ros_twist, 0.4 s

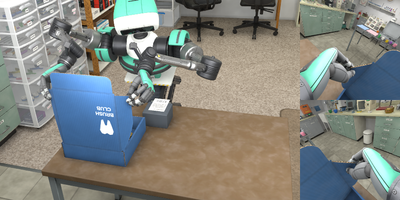R 769 -163 284, 65 33 -68, 45 -89 -1, 0, tips 14 44 123, 21 54 125, 5 59 126, -13 64 122, -28 53 109. L 763 160 292, 67 -48 -56, -59 -81 -1, 0, tips 15 -35 124, 21 -47 124, 4 -48 124, -12 -45 121, -28 -49 109. Base. Camera 1814 587 926, -83 -27 -49, -29 96 -5

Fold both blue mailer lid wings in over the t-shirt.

right_twist: {linear: {x: -0.003, y: 0.000, z: 0.000}, angular: {x: -0.01, y: 0.01, z: -0.04}}
right_gripper: {position: 0.000}
right_thumb: {thumb_x: 0.003, thumb_y: -0.012, thumb_z: 0.010}
right_index: {index_x: 0.001, index_y: 0.006, index_z: 0.005}
right_middle: {middle_x: -0.002, middle_y: 0.003, middle_z: 0.001}
right_ring: {ring_x: -0.001, ring_y: 0.003, ring_z: 0.000}
right_little: {little_x: 0.000, little_y: 0.000, little_z: 0.000}
left_twist: {linear: {x: -0.002, y: -0.002, z: 0.000}, angular: {x: 0.00, y: 0.00, z: 0.03}}
left_gripper: {position: 0.000}
left_thumb: {thumb_x: -0.001, thumb_y: 0.011, thumb_z: 0.008}
left_index: {index_x: 0.000, index_y: -0.010, index_z: 0.007}
left_middle: {middle_x: 0.000, middle_y: 0.000, middle_z: 0.000}
left_ring: {ring_x: 0.000, ring_y: 0.000, ring_z: 0.000}
left_little: {little_x: 0.000, little_y: 0.000, little_z: 0.000}
cmd_vel: {linear: {x: 0.000, y: 0.000}, angular: {z: 0.000}}
